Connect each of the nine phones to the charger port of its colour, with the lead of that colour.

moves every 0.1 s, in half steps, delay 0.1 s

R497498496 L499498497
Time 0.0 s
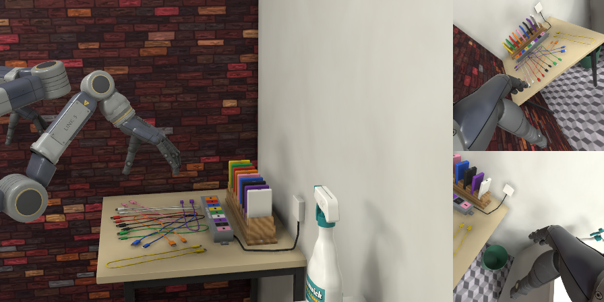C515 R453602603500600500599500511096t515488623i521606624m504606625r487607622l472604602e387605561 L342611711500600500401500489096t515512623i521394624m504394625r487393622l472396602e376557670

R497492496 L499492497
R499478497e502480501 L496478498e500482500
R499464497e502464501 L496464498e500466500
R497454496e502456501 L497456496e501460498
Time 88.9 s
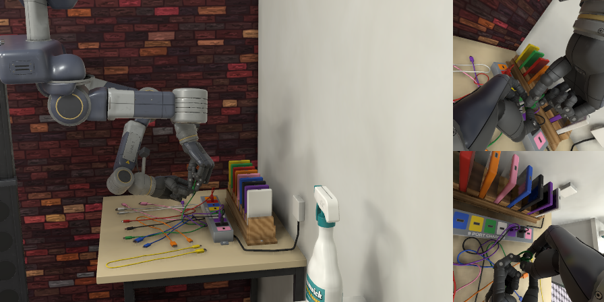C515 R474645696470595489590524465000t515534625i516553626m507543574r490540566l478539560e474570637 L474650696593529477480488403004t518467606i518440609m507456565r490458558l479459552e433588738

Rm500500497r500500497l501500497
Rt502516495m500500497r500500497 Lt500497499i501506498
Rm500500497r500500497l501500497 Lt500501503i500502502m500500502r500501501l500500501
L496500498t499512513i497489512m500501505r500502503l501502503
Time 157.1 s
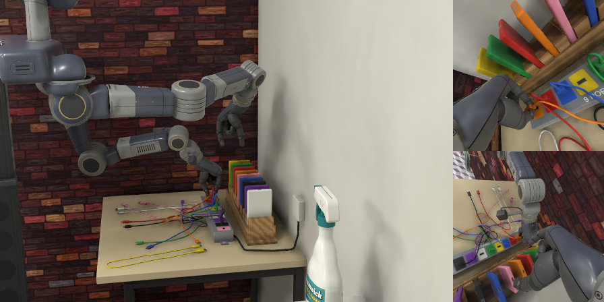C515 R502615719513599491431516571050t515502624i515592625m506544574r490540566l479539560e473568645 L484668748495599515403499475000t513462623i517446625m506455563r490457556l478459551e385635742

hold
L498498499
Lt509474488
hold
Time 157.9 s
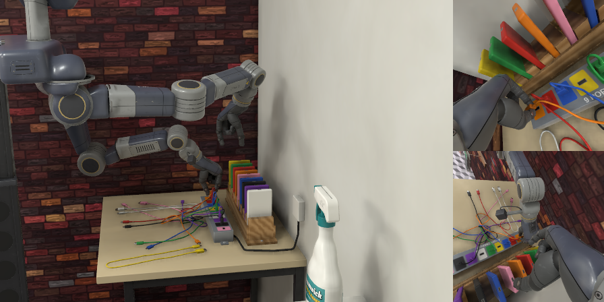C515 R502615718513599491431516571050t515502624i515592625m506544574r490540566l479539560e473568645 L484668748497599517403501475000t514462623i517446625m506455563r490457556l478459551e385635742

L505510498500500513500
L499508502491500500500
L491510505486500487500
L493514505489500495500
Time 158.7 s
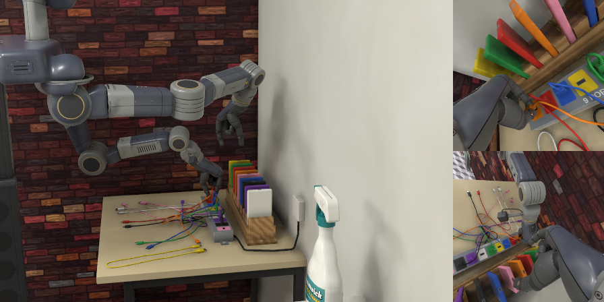C515 R502615718513599491431516571050t515502624i515592625m506544574r490540566l479539560e473568645 L485669748495599515403499475000t514463623i517447625m506455563r490457556l478459551e386634743

L493516501495500502500
L495508502e502496510
L496500500
L496492500
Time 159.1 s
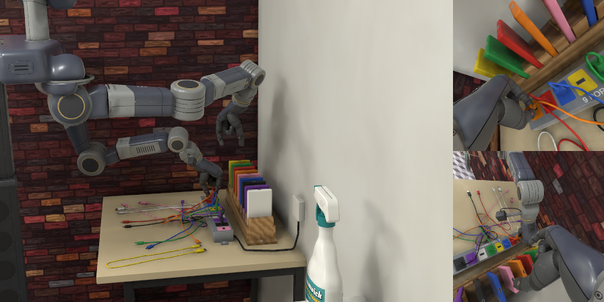C515 R502615718513599491431516571050t515502624i515592625m506544574r490540566l479539560e473568645 L485669748496599515403500475000t515463623i516447625m506455563r490457556l478459551e385635743

L496486500
L496486500
hold
hold
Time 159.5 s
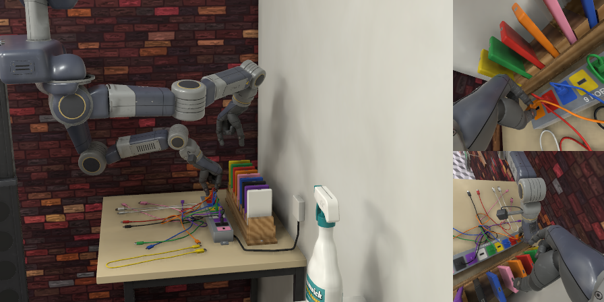C515 R502615718513599491431516571050t515502624i515592625m506544574r490540566l479539560e473568645 L484667748495599515403499475000t516463623i516447625m506455563r490457556l478459551e385634743

hold
hold
hold
L497504496504500495500t509464480i508532480
L495510496508500493500t509463479i508533479
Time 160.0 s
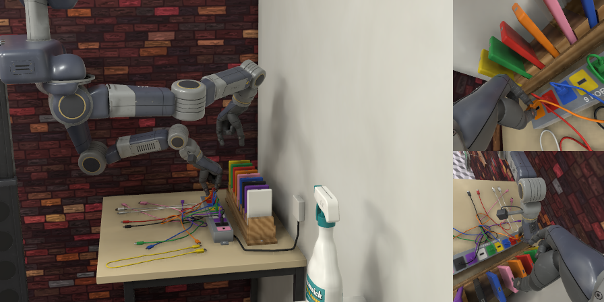C515 R502615718513599491431516571050t515502624i515592625m506544574r490540566l479539560e473568645 L484667748495599515403499475000t516463623i516447625m506455563r490457556l478459551e385634743

L500514496505500504500
L504512500499498515500i508534479
L499512502493500501500
L491516505487500485500
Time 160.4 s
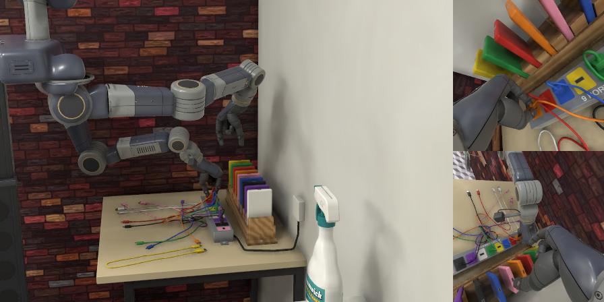C515 R502615718513599491431516571050t515502624i515592625m506544574r490540566l479539560e473568645 L484669748492598518403497475000t516463623i517447625m506455563r490457556l478459551e387634743

L494518504489500495500
L498522504494500513500
L498524499506500510500
L494524495515498501500t504463479i508535477
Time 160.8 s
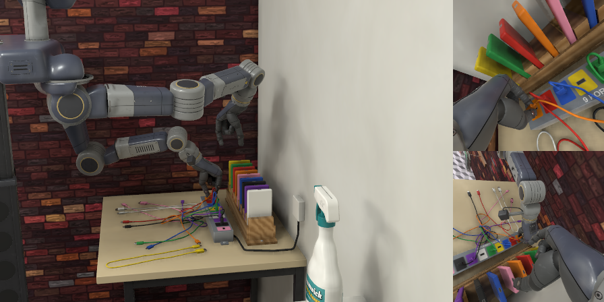C515 R502615718513599491431516571050t515502624i515592625m506544574r490540566l479539560e473568645 L485669748496599512403499476000t517463624i517447625m506455563r490457556l478459551e385634743

L493524497507498499500
L496522500496500503500
L495514502494500504500
L496504500496500505500
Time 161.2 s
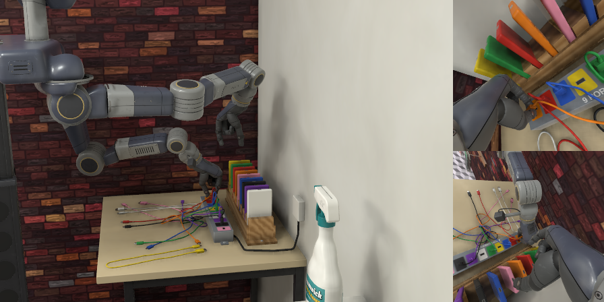C515 R502615718513599491431516571050t515502624i515592625m506544574r490540566l479539560e473568645 L485669748497599517403501475000t515464623i517448624m506455563r490457556l478459551e385635742

L496494500
L496488500
L496486498
L496492498
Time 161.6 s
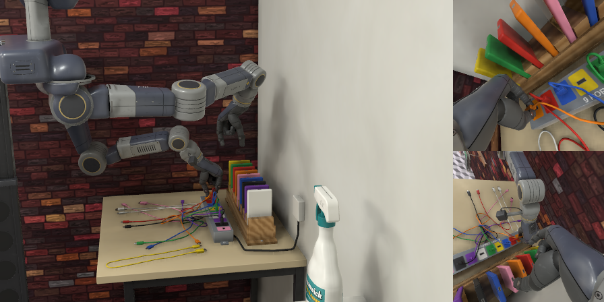C515 R503615719513599491431516571050t515502624i515592625m506544574r490540566l479540560e473568645 L484668748495599515403498475000t513463623i517448625m506455563r490457556l478459551e385635743

hold
Lt513465481
hold
Lt516466483
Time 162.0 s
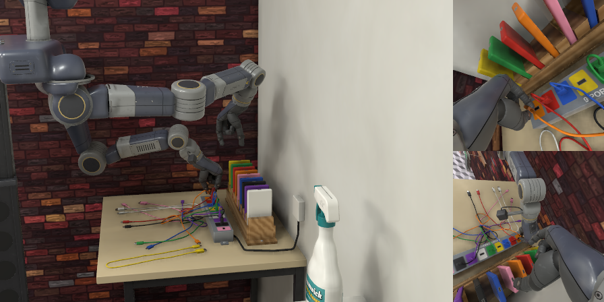C515 R502615718513599491431516571050t515502624i515592625m506544574r490540566l479539560e473568645 L484667748495599515403499475000t503459621i518453623m506455563r490457556l478459551e385634743

Lt510489496i500500502
L498498499t507498501i497491508m500501500
L498494499t505519510i494474516m500503511r500503510l501502509
L498490499t504520510i496479512
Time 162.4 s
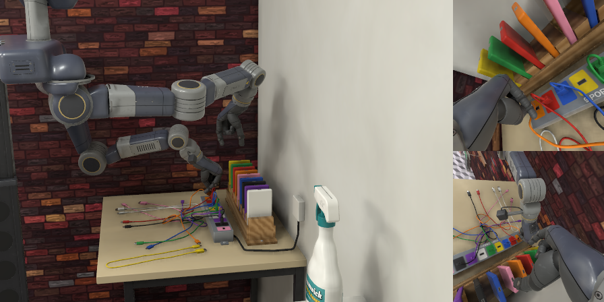C515 R502615718513599491431516571050t515502624i515592625m506544574r490540566l479539560e473568645 L484667748495599515403499475000t511442615i521471613m506454564r490457556l478459551e385634743

L498488499i497484509
L498486499t506511505i498488505
L498486499t507509504
Lt507508504
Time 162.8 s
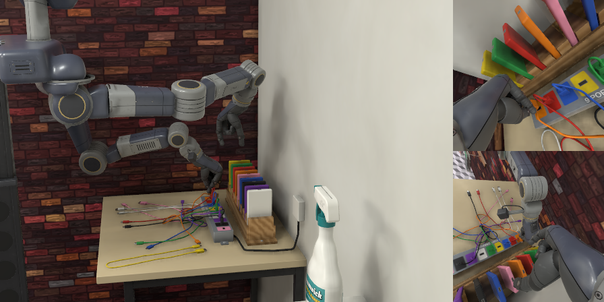C515 R502615718513599491431516571050t515502624i515592625m506544574r490540566l479540560e473568645 L484665748495599515403499475000t508450621i519461621m506457574r490460566l479461559e386634743

hold
Lt507508503
L498498499
hold
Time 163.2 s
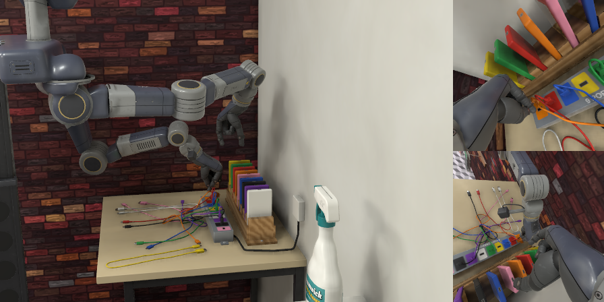C515 R502615718513599491431516571050t515502624i515592625m506544574r490540566l479539560e473568645 L484664748495599515403499475000t508451621i519459622m506457574r490460566l479461560e386634743

Lt507508503
Lt506507503i499491503
hold
Li500491504
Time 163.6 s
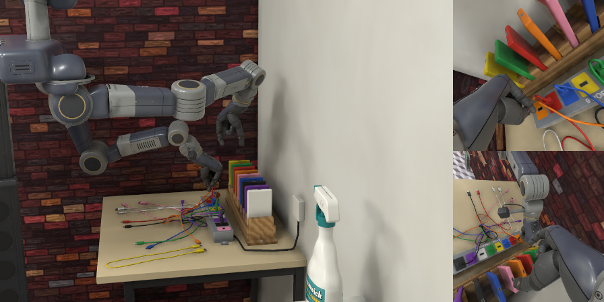C515 R502615718513599491431516571050t515502624i515592625m506544574r490540566l479539560e473568645 L484664748495599515403499475000t508451621i519460621m506457574r490460566l479461560e386634743

Rt500501500i500498500 Lt506504502i501494503m500500499r500500498l500500499
Rt501506495i500491488 L498494499t505507502i500491504r500500499
Rt501511487i500488484 L498486499t505514503i500484505
Rt501511483i501490483 L498476499t504520503i499478505m500500501r500500501l500500501
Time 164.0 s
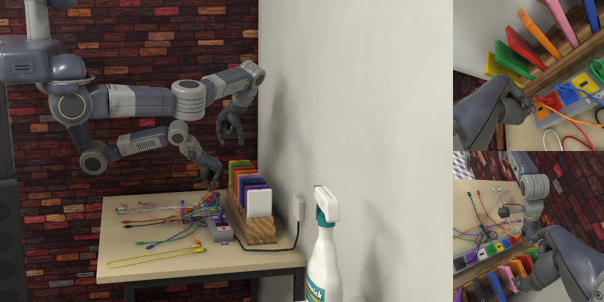C515 R502615718513599491431516571042t516507622i515584620m506544574r490540566l479539560e473568645 L484663748495599515403499475000t509452621i519458623m506457573r490460565l478461559e386634743

Rt500509487i501491492 L498470499t503519502i499478503
R495496496501502498500t500511493i501490497 L497470496504508500500t503511501i499485501
R494494495503506495500t500510498i501488500 L494476495512516499500
R492504489508520488500t501511499i501488500 L491480491521526499500i498497499
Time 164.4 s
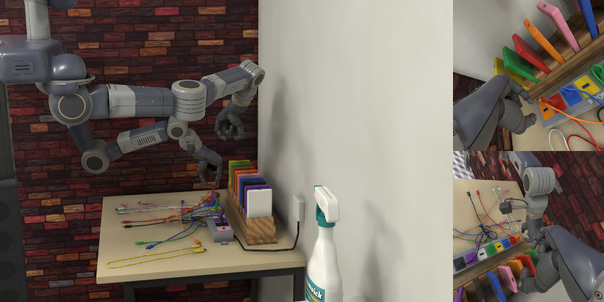C515 R502615718514599491432516572022t516520607i517571608m506544574r490540566l479539560e473568644 L484658748496598517402499479010t512471623i518436627m506457574r490460566l478461560e388633744

R485514484511532481500i501495500 L491484491527536500500
R481524480513540477500t501505500i501495500 L492490489529542499500t501500500
R476530480516544476500t501505500 L494494490530544497500i499500500
R474534481517544479500t499495499i500497499e496512420 L496500494529546496500
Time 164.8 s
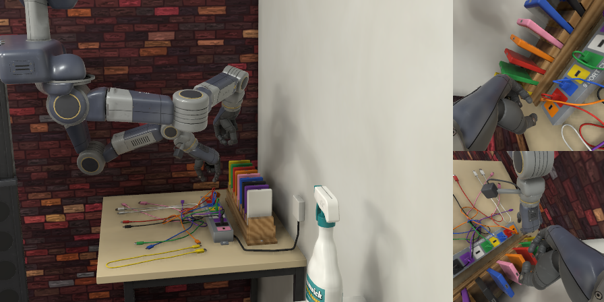C515 R500619715526596494455518587008t517530607i518563608m507544574r490540566l479540560e475571628 L483655747504593537400502506011t514472624i516435626m506457574r490460566l478461560e384635744

R475534483517544479500t500495500i500499500 L502506496529546496500t501500501i498500500
R474534485516542481500t500502500 L506514496529546496500
R474534485514540485500t501503500 L508518497528546498500i499500499
R475534483515540487500t500504500 L510522498529544500500
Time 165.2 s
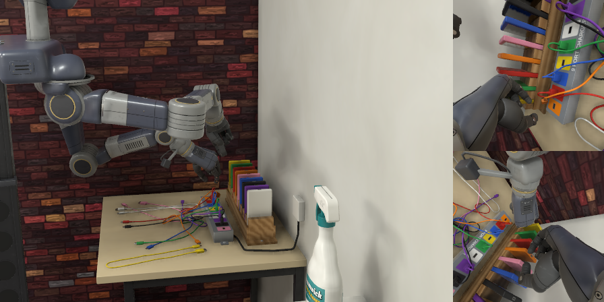C515 R495626712539592494487511599008t517529607i518561608m507544574r490540566l479540560e474573613 L485656747522583551408500540012t514472624i515435626m506457574r490460566l478461560e378636743

R474534485517540488500t500500499i500499499 L513524500532542502500
R474534485517540488500t500502499i500496498m500500499r500500499l500500499 L513524500530536503500
R473534483519542487500t500502500i500499500m499500500r500501500l500499500 L511518501522528504500e506492520
R473532483522542486500t500502500i500498500r500500499 L504510500514518502500e505494518
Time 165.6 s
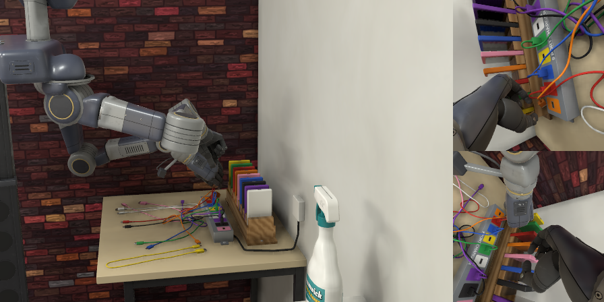C515 R490634708545589493518499598005t517532606i518559607m507543574r490540566l478539559e472581609 L488661747537571560424487563011t515472625i515435625m506457574r490460566l478461560e376636745

R470532484524542487500i500502501m500500501r500500501 L500502500
R468532483527542486500t500501500
R468532483530542483500
R468532484531540482500e445584505
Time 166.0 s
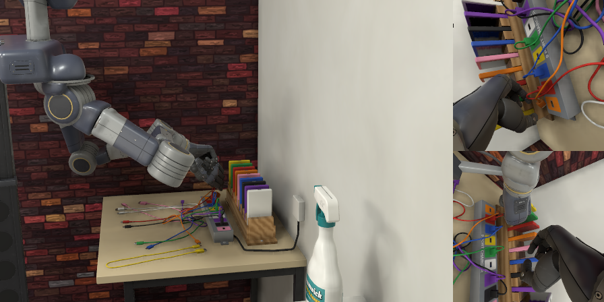C515 R484641704551586495546478586004t517533606i518561608m506543574r490540566l478539560e464600607 L489662747540569561427483567011t515472625i515435625m506457574r490460566l478461560e377636747

R465530485533540478500e444576511
R465528485534542474500e440572523
R464528487533542472500e439568535
R464528492533544469500e439564548
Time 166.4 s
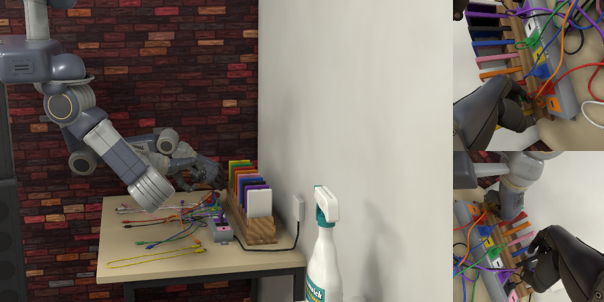C515 R477648701563578498563450559004t517533606i518561608m506543574r490540566l478539560e451618610 L489662747540569561427483566011t515472625i515435625m506457574r490460566l478461560e377635747

R465530494532544466500
R472532498525538470500
R483532499517528477500e444534544
R490522497509516486500e460522523
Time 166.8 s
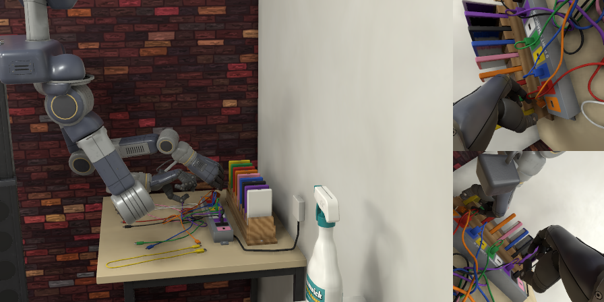C515 R471654700577563491563427528004t517533606i518561608m506543574r490540566l478539560e438630621 L489662747540569561427483566011t515472625i515435625m506457574r490460566l478461560e377636747

R496510498
hold
R501498498
hold
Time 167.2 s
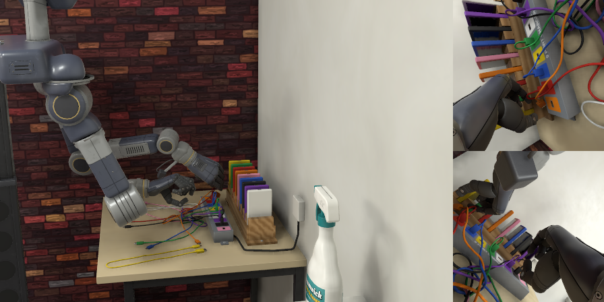C515 R471656700579560489561424523004t517533606i518561608m506543574r490540566l478539560e432633624 L489662747540569561427483566011t515472625i515435625m506457574r490460566l478461560e377636747

hold
L499502497501496494500
L500506496500488487500
L501508494500484482500
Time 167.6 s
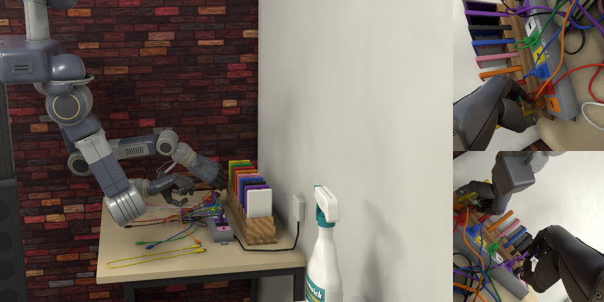C515 R471656700579560489561424523004t517533606i518561608m506543574r490540566l478539560e432633624 L489662747540568562425485565011t515472625i515435625m506457574r490460566l478461560e376636746

L501508494501484480500
L500508496501484480500
L501508494502486481500
L497512496502490487500
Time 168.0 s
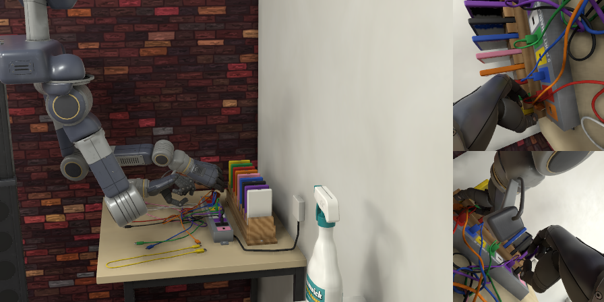C515 R471656700579560489561424523004t517533606i518561608m506543574r490540566l478539560e432633624 L490664746541562567416497555011t515472625i515435625m506457574r490460566l478461560e372638739

L493516497
L494514499
L496512500
hold
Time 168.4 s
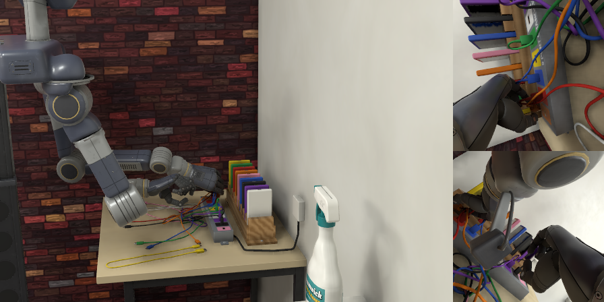C515 R471656700579560489561424523004t517533606i518561608m506543574r490540566l478539560e432633624 L489667746542560568415500552011t515472625i515435625m506457574r490460566l478461560e370639736

L498504499
hold
hold
Lt500498500i500500501
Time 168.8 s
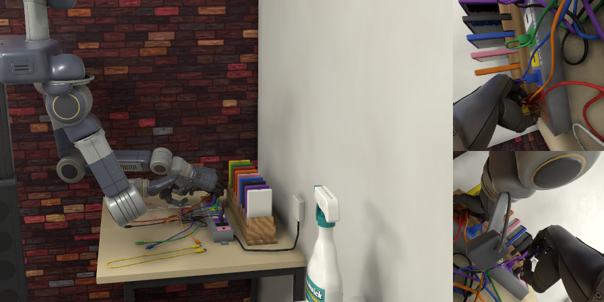C515 R471656700579560489561424523004t517533606i518561608m506543574r490540566l478539560e432633624 L489667746542560568415500552011t515472625i515435625m506457574r490460566l478461560e370639736

Lt500494500i500504501
Li501505500
Lt500495500i501508500
Lt500495500i501507500
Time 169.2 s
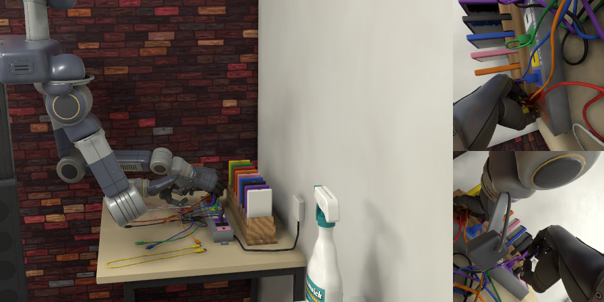C515 R471656700579560489561424523004t517533606i518561608m506543574r490540566l478539560e432633624 L489667746542560568415500552005t515467625i515438626m506457574r490460566l478461560e370639736

Lt500495500i500506500
Lt500495500i501507500
Lt501498499i501504499
Lt501493498i502510497m500500499r500500499l501500499
